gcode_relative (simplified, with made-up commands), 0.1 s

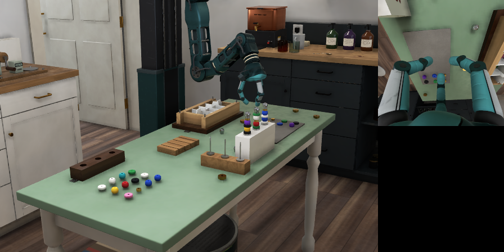R 388 -44 146, -1 7 -100, -82 57 5, 40, tips 0 -28 153, 25 14 153, -24 14 152. Base. Camera 1222 -1765 644, -53 79 -30, 83 55 -2

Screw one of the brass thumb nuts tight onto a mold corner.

G91 G1 X10.3 Y20.6 Z-1.6 A-0.4 B-0.1 C2.6 S40.0
